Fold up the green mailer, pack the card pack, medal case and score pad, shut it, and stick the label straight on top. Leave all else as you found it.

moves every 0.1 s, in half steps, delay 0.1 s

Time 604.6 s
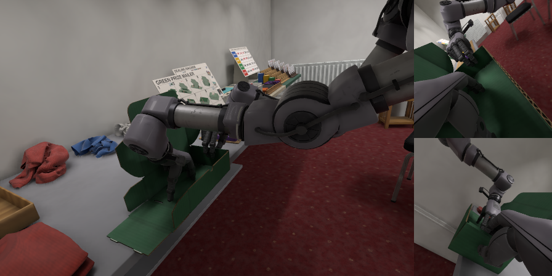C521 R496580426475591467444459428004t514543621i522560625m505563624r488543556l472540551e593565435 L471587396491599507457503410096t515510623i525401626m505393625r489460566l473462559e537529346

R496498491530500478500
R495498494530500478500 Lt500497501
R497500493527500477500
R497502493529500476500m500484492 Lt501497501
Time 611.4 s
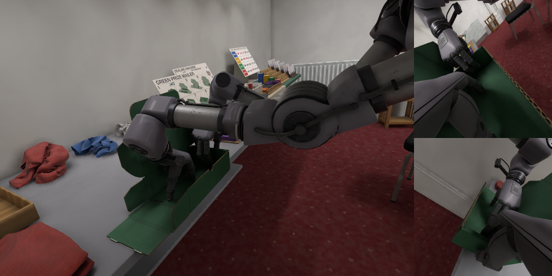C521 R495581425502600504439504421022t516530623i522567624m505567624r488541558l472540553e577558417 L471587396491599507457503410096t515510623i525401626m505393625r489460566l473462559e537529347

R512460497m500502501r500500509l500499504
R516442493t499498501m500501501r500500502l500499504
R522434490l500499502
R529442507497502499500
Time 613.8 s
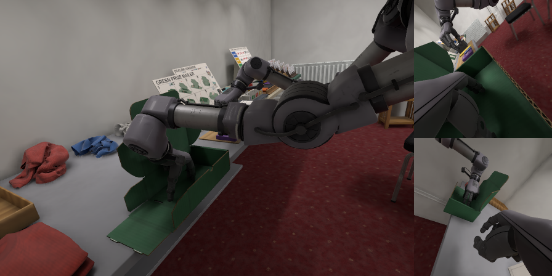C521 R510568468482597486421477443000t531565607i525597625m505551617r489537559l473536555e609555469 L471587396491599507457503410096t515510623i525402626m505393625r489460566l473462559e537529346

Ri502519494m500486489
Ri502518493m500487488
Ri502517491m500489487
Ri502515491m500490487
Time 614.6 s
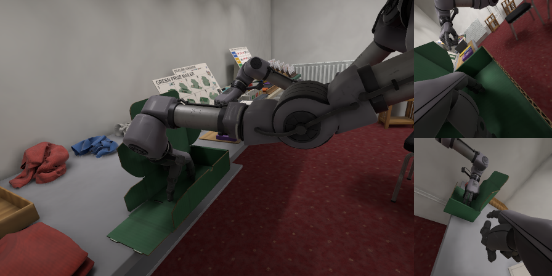C521 R510568468482597486421477443000t531582589i529636604m505526588r489537559l473536555e609555469 L471587396491599507457503410096t515510623i525401626m505393625r489460566l473462559e537529346

Rm500501495 Lt501498501
Rm500502495
Rm500502495
Rm500502495 Lt501498500
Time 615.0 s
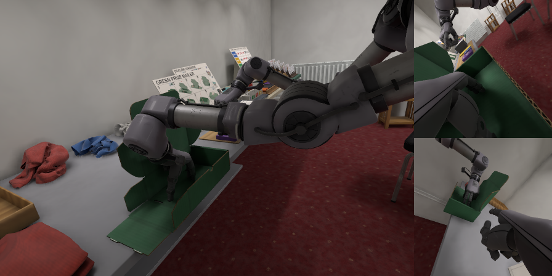C521 R510568468482597486421477443000t531582589i530643597m505529580r489537559l473536555e609555469 L471587396491599507457503410096t515510623i525402626m505393625r489460566l473462559e537529347

Rm500502495
Rm500502495
Rm500502495
Rm500503495
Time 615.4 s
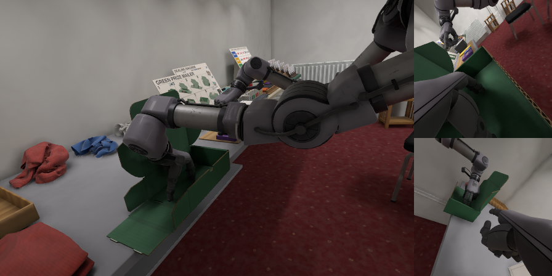C521 R510568468482597486421477443000t531582589i530643597m505531574r489537559l473536555e609555469 L471587396491599507457503410096t515510623i525401626m505393625r489460566l473462559e537529346

Rm500503496
Rm500503496
R502502499m500503496
R486508504498500501500m500504496
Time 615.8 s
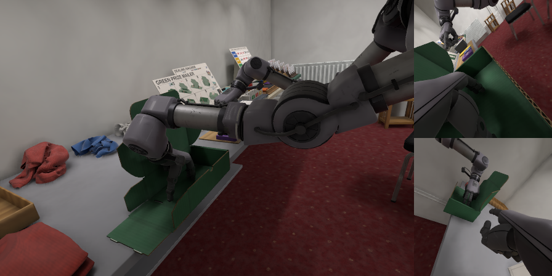C521 R510568469482597486421477443000t531582589i530643597m505536568r489537559l473536555e609555469 L471587396491599507457503410096t515510623i525401626m505393625r489460566l473462559e537529346

R467516510499500503500m500504496
R454518514497500503500m500504497
R451520513497500503500
R457514493499498503500m500501499
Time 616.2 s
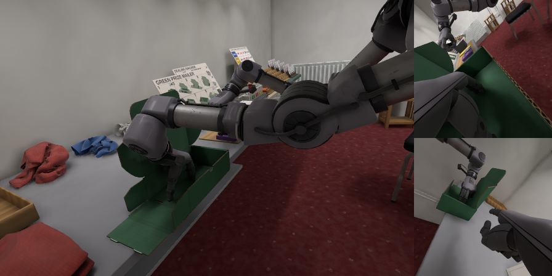C521 R499572471480597484422474443000t531582589i530643597m505540564r489537559l473536555e599554465 L471587396491599507457503410096t516510623i525401626m505393625r489460566l473462559e537529346

R464506464499496503500
R467500447499496503500
R471500445499496503500
R498502457
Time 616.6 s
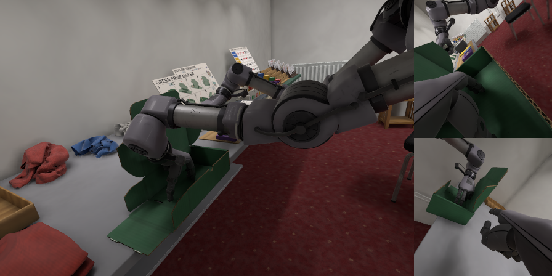C521 R493571462478596483424472441000t531582589i530643597m505540564r489537559l473536555e591555457 L471587396491599507457503410096t516510623i525401626m505393625r489460566l473462559e537529347

R532502468
R548504474498500501500
R543506474
R530506469498500501500 Lt500498501
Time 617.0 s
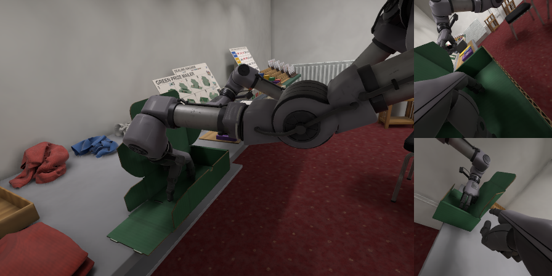C521 R500572455478596482424471441000t531582589i530643597m505540564r489537559l473536555e599560455 L471587396491599507457503410096t515510623i525401626m505393625r489460566l473462559e537529346

R520506467499500503500
R513504461497502503500
R507502457498504501500
R497500455498506501500i500500499
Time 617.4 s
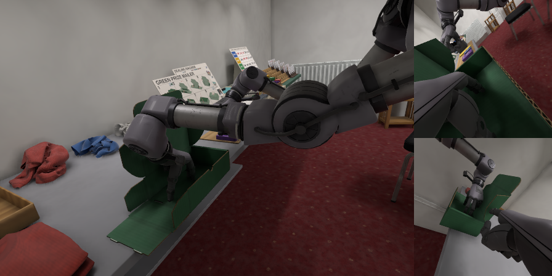C521 R502572447476595482423470444000t531582589i530643598m505540564r489537559l473536555e602564450 L471587396491599507457503410096t515510623i525402626m505393625r489460566l473462559e537529346

R487500457498508501500i500502497
R479500463499508503500i500503495
R473498468499508503500
R469500475i500504495
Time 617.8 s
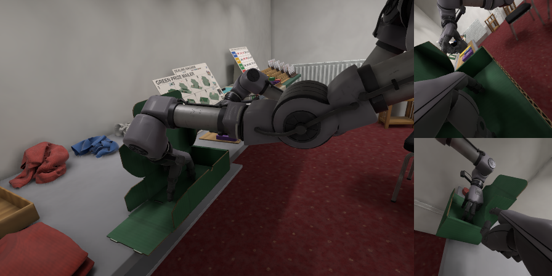C521 R496572440473595482421467449000t531582589i530643595m505540564r489537559l473536555e598566440 L471587396491599507457503410096t515510623i525402626m505393625r489460566l473462559e537529346

R468502483500504500500i500503498
R468502492500504500500i500498503
R470502500i499496506
R481502502i499494507
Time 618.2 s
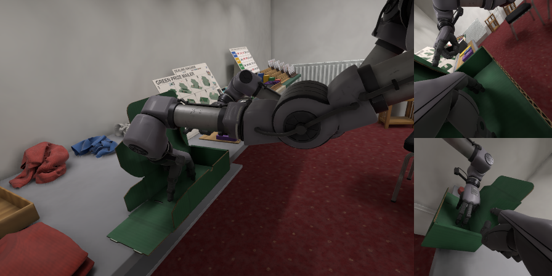C521 R489572439472594482420467450000t531582589i530643597m505540564r489537559l473536555e592564435 L471587396491599507457503410096t515510623i525402626m505393625r489460566l473462559e537529346

R494502501i499495506
Ri500496503
Ri500501498
Ri501505493 Lt501498500
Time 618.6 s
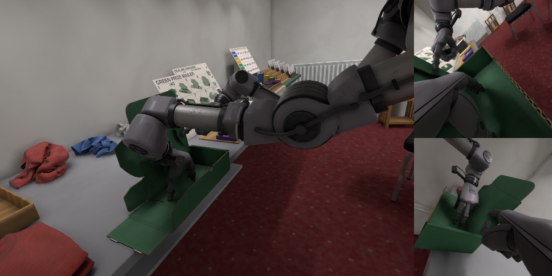C521 R489572439472594482420467450000t531582589i530639601m505540564r489537559l473536555e590564435 L471587396491599507457503410096t515510623i525402626m505393625r489460566l473462559e537529346

Ri501508490
Ri501509488
Ri501507491 Lt501497501
Ri500502498
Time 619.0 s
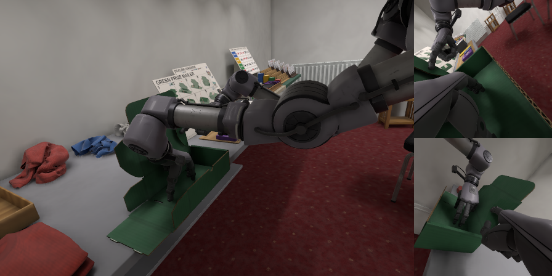C521 R489572439472594482420467450000t531582589i531649589m505540564r489537559l473536555e590564435 L471587396491599507457503410096t515510623i525401626m505393625r489460566l473462559e537529346

Ri499496507
Ri499493510
Ri499490513
Ri498488513 Lt501498500
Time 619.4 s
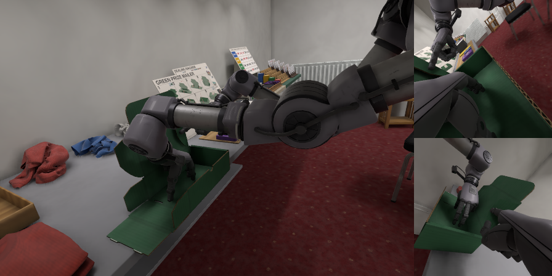C521 R489572439472594482420467450000t531582589i530643597m505540564r489537559l473536555e590564435 L471587396491599507457503410096t515510623i525401626m505393625r489460566l473462559e537529346

Ri499493507
Ri500502497
Ri501505493
Ri501506492
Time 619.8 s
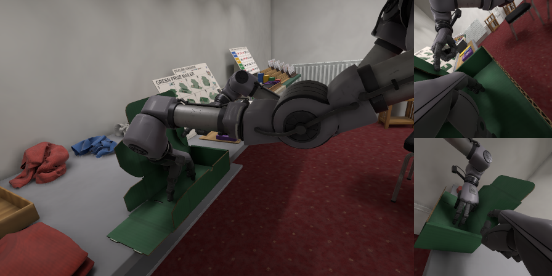C521 R489572439472594482420467450000t531582589i530639600m505540564r489537559l473536555e591564435 L471587396491599507457503410096t515510623i525401626m505393625r489460566l473462559e537529346

Ri501508489
Ri501510487
Ri501506494
Ri500498504
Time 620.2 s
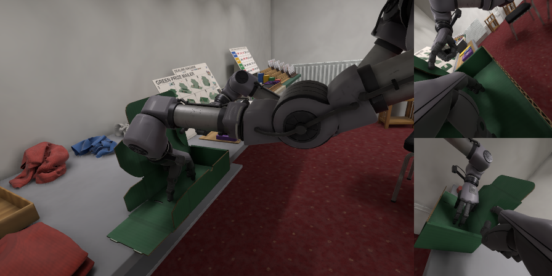C521 R489572439472594482420467450000t531582589i531648589m505540564r489537559l473536555e590564435 L471587396491599507457503410096t515510623i525401626m505393625r489460566l473462559e537529346

hold
Ri499493510
Ri499492510
Ri499491510
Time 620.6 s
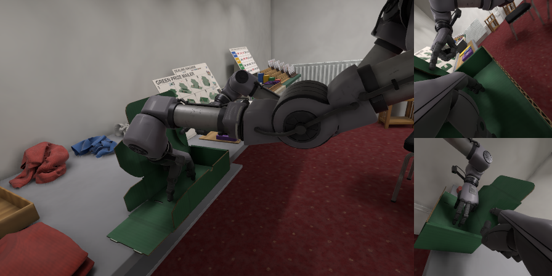C521 R489572439472594482420467450000t531582589i530642599m505540564r489537559l473536555e590564435 L471587396491599507457503410096t515510623i525401626m505393625r489460566l473462559e537529346

Ri499494506
Ri501504495
Ri501505493
Ri501505493
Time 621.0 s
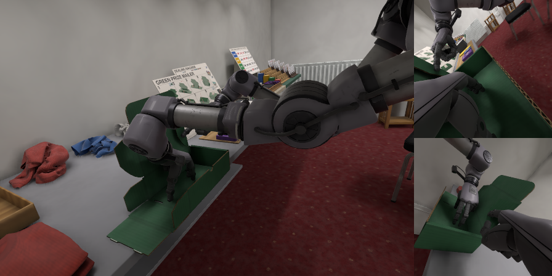C521 R489572439472594482420467450000t531582589i530640600m505540564r489537559l473536555e591564435 L471587396491599507457503410096t515510623i525401626m505393625r489460566l473462559e537529346

Ri501506492
R516500497i501509489
R536500497
R547502503499498498500i500503497
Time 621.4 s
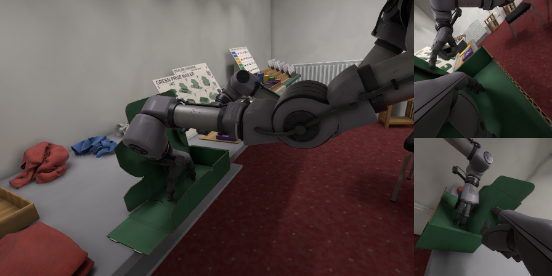C521 R492572439472594483420467450000t531582589i531648590m505540564r489537559l473536555e593565436 L471587396491599507457503410096t516510623i525401626m505393625r489460566l473462559e537529347

R547504512501494497500i500497505
R538502520501492497500i499493510
R529502524501494497500i498487515
R521502523501494497500i499495507
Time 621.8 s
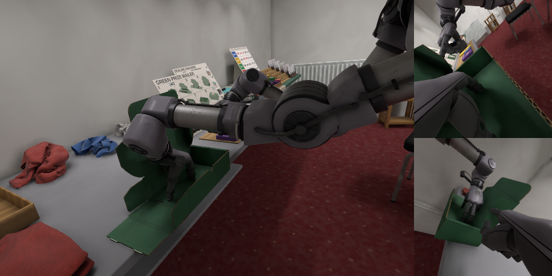C521 R499572443474595482422469446000t531582589i530642599m505540564r489537559l473536555e600566442 L471587396491599507457503410096t515510623i525401626m505393625r489460566l473462559e537529346

R514502522i500500499
R510500522499496498500i501504495
R508500523499496498500i500503496
R506500517i500502498
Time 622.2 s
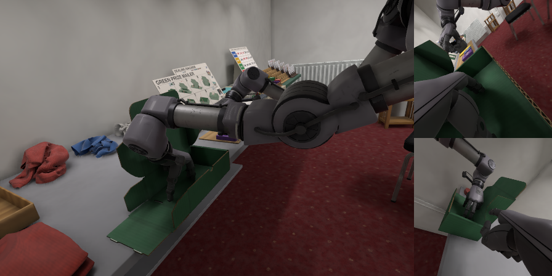C521 R501572448476595482423470444000t531582589i530642598m505540564r489537559l473536555e601564449 L471587396491599507457503410096t515510623i525401626m505393625r489460566l473462559e537529346

R505502506
hold
hold
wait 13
R523494503505500496500 L510510493t500489503i499506501m500503500
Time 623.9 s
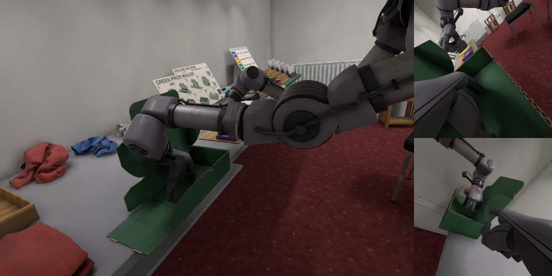C521 R501572449476595481423470444000t531582589i530643597m505540564r489537559l473536555e601564450 L471587396491599507457503410096t515510623i525401626m505393625r489460566l473462559e537529346

R544486506507500490500 L510496493t500487502i499506500m500507500
R555482506508500488500 L509480496t500485501i499508499m500510500
R552480508507500490500 L504464498t500489500i499507499m500511500
R547478507507502490500 L500434489t500491499i499508499m500511500
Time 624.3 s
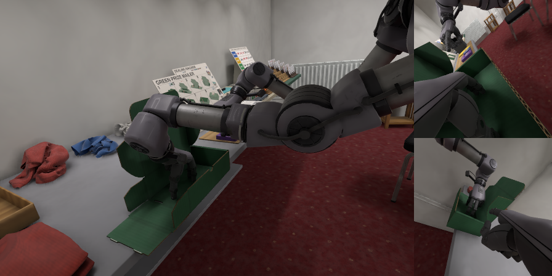C521 R510569450481597486422477442000t531582589i530643597m505540564r489537559l473536555e607563454 L473585395491599506457502410075t515496625i525409626m505402625r489460566l473462559e539531347

R544480505507500490500 L504416474499498498500t500491500i499509500m500510500
R524486489506494493500 L511432456500482489500t500489500i499510500m500510500
R500488471505488498500 L511458440499464478500t500489500i499510500m500511500
R481490458504482500500 L510482430498452472500i500505500m500511500
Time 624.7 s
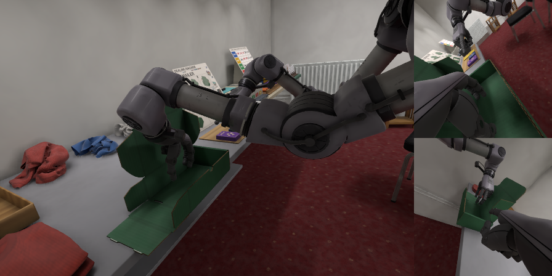C521 R517565449487599491423484439000t531582589i530643597m505540564r489537559l473536555e607563455 L475570387497600505469504405048t515483624i523422625m505417625r489460566l473462559e541537344

R472492451503480503500 L511488427498450470500t500498500i500505500m500511500
R472492451504480505500 L514492428498450470500t500498500i500504500m500505500
R472492453504480505500 L512492429498450470500t500502500i500501500
R472492453503480503500 L511492427498448470500t501485497i499508499m500507498r500500498l500500499
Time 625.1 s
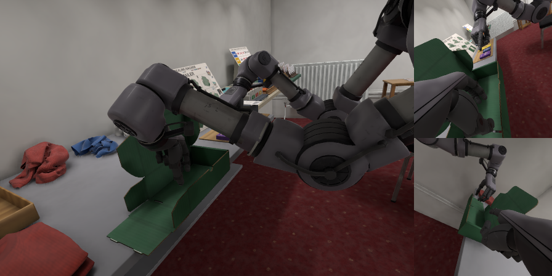C521 R511563439485598491433483428000t531582589i530643597m505540564r489537559l473536555e596564442 L478567372516599506506505400038t515479624i523427625m505426625r489460566l473462559e544546333

R472492451503480503500 L511490427498448470500t499500500i500501500m500502500r500500499l500500501
R472492453504482505500 L514490428498450470500t500495499i500504499m500503499l500501500
R472492453504482505500 L514490428500448470500t499506501i500497500m500498501r500500501l500500501
R472492453504480505500 L513492426500448471500
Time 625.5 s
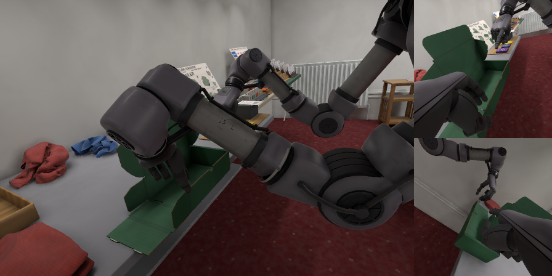C521 R506561430483598492443484420000t531582589i530643597m505540564r489537559l473536555e586563430 L481565359531594513539500408029t515474623i523431625m505429625r489460565l473463560e547553319

R472492453504480505500 L513492426498450472500t500504501
R472492453503482503500 L514492428498450472500
R476492456503482503500 L514492434498452472500
R485494472503488503500 L509494457500470480500
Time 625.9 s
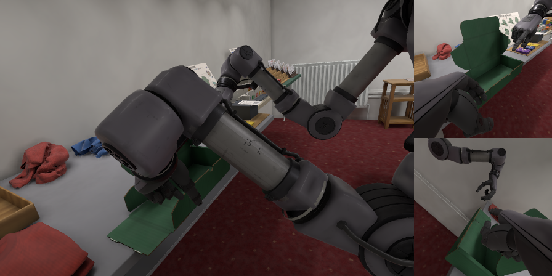C521 R500559420482598492455484412000t531582589i530643597m505540564r489537559l473536555e578559420 L484563344542587526569488429035t515478624i523428625m505428625r489460566l473462560e551558303

R493498490
hold
L500500504500500500500
hold
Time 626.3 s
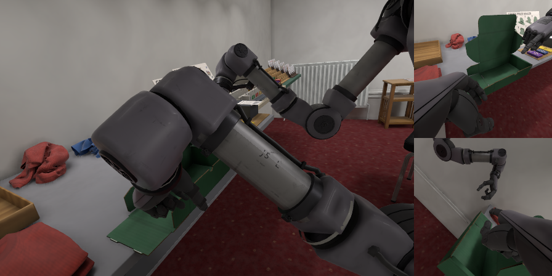C521 R499559418481598492458485410000t531582589i530643597m505540564r489537559l473536555e577558419 L485562341544585530574484435035t515478624i523428625m505428625r489460566l473462560e551558300

hold
hold
R499500503
R496500502
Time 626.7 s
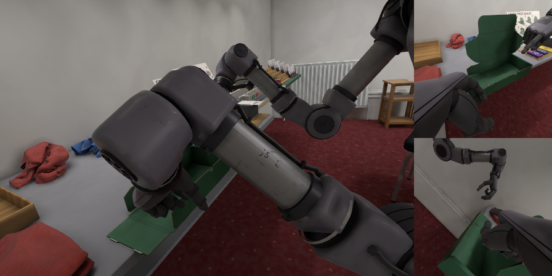C521 R499559418481598492458485410000t531582589i530643597m505540564r489537559l473536555e577558419 L485562340544585530574484435035t515478624i523428625m505428625r489460566l473462560e551558300

L499500498
hold
hold
hold
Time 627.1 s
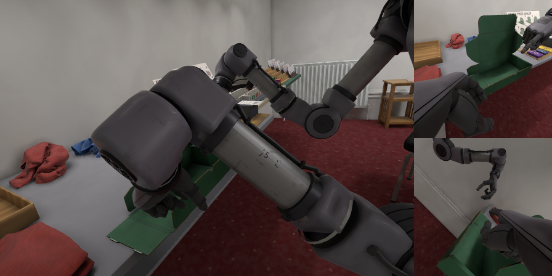C521 R498559418481598492458485410000t531582589i530643597m505540564r489537559l473536555e577558419 L485562340544585530574484435035t515478624i523428625m505428625r489460566l473462560e551558300

Rt493464529i496462525m500504536r500503507l500501504
Rt488433535i494444528m500537560
Rt487435528m500541552l500501504
Rt489458510i498478506m500545525
Rt494476501i500499501m500520505
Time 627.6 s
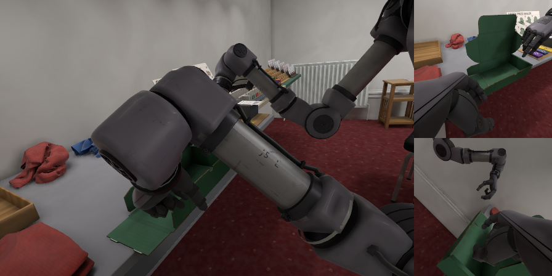C521 R498559418481598492458485410045t520521624i524590625m505573622r489540566l473537559e577558419 L485562340544585530574484435035t515478624i523428625m505428625r489460566l473462560e551558300

Rt497481500i501507500m500518502
Rt499483500i501509500m500515501
Rt500487500i501510500m500515500
Rt500489498m500512500
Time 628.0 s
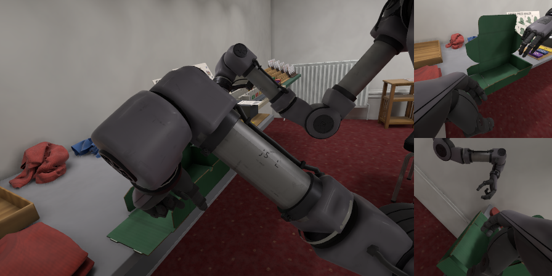C521 R498559418481598492458485410085t515497625i525598626m505597626r489540566l473537559e577558419 L485562340544585530574484435035t515478624i523428625m505428625r489460566l473462560e551558300

Rt500493498 Lt506495500i501493500m500506500r500503494l500501494
Ri500503499 Lt515478498i502481500m500513498r500502493
Lt514467490i502482500m500517493
Rt500499500 Lt509460479i502481499m500517492r500500497l500501499
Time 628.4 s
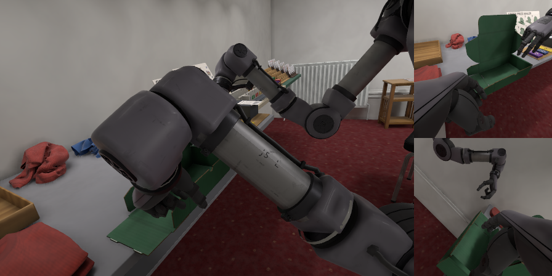C521 R498559418481598492458485410096t515488623i526604625m505606626r489540566l473537559e577558419 L485562340544585530574484435019t528460622i524412625m505440623r489462560l473463554e551558300

Lt503463473i502481497m500516491
Lt501471473i502481495m500514489
Li502482494m500514489
Li502482492m500512488
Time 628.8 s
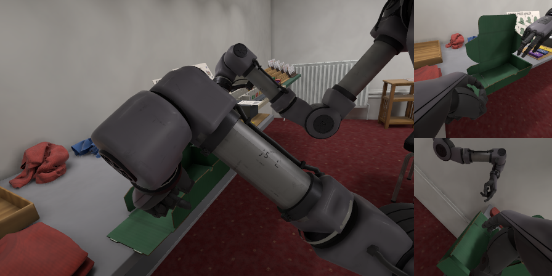C521 R498559418481598492458485410096t515488623i526605625m505606626r489540566l473537559e577558419 L485562340544585530574484435000t531422594i526392622m505458611r489462559l473464554e551558300

Lt500498497i502483491m500511487
Li502484490m500510486
Li502487490m500507488
Li501489490m500503490
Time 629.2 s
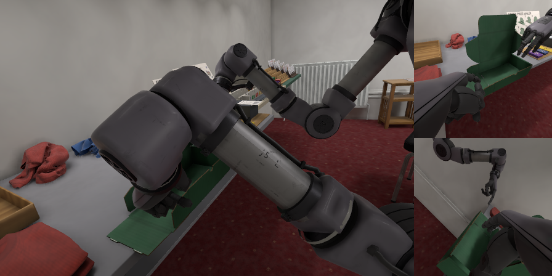C521 R498559418481598492458485410096t515488623i526605625m505606626r489540566l473537559e577558419 L485562340544585530574484435000t531418589i529370610m505472595r489462559l473464554e551558300

Li501491491m500500493
Li501492491m500499494
Lm500499494 B500506495
Lm500499494 B499517485
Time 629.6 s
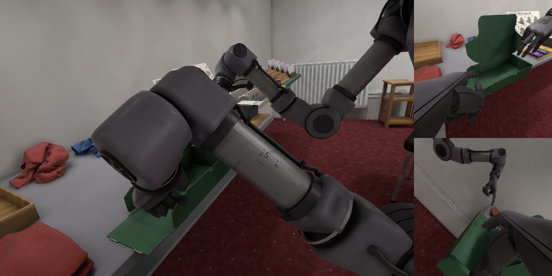C521 R498559418481598492458485410096t515488623i526605625m505606626r489540566l473537559e577558418 L485562340544585530574484435000t531418589i530358599m505473585r489462559l473464554e550558299

L498500496m500498494 B499530474
Lm500498495 B499543464
Lm500497495 B499554455
Lm500497495 B499561449
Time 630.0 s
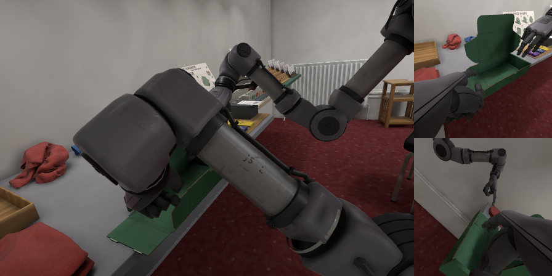C521 R501559415481598494451485414096t515488623i526605625m505606626r489540566l473537559e579558407 L481562339547585526568484429000t531418589i530357597m505471577r489462559l473464554e541558291

Lm500497495 B499564446
Lm500497495 B500564445
Lm500497496 B500563446
Lm500497496 B500557451
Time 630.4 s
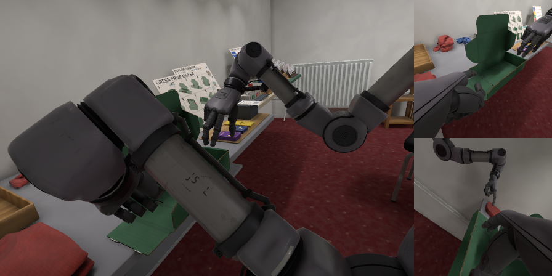C521 R504559406480598497437485424096t515488623i526605625m505606626r489540566l473537559e580558388 L471562335551585517555484418000t531418589i530357597m505466570r489462559l473464554e524558280

Lm500496496 B499552456
Lm500496496 B499540465
Lm500496497 B499529475
B500515487
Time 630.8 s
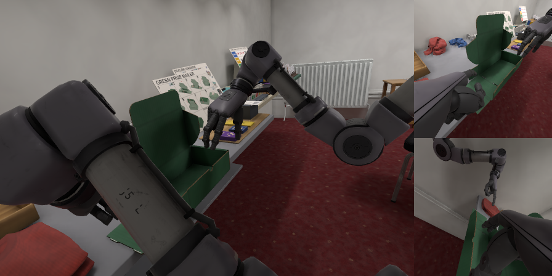C521 R506559402480598499429485431096t515488623i526605625m505606626r489540566l473537559e579558375 L466562334552585511546484413000t531418589i530357597m505461565r489462559l473464554e512558273

hold
hold
hold
hold
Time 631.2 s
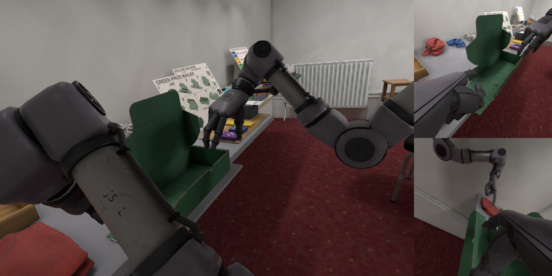C521 R506559402480598500428485432096t515488623i526605625m505606626r489540566l473537559e579558374 L465562335552585511545484412000t531418589i530357597m505460564r489462559l473464554e511558273

hold
hold
hold
R474506505502504499500t500502501i500498501m500499500 L496502506501492488500
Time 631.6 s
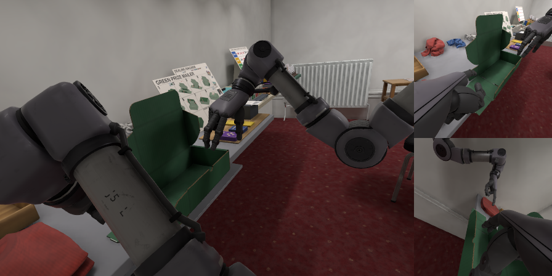C521 R506559402480598500428485432096t515488623i526605625m505606626r489540566l473537559e579558374 L465562335552585511545484412000t531418589i530357597m505460564r489462559l473464554e511558273

R447512508503508497500t500505502i499495501m500495500 L492504512503482477500
R432514509505510496500t500508501i499492500m500492499 L489504516502478471500
R432512509505510496500t500510501i499490500m500490500 L490504517504476470500
R436516509505510496500t500511500i499490500m500489500 L492504517505476472500
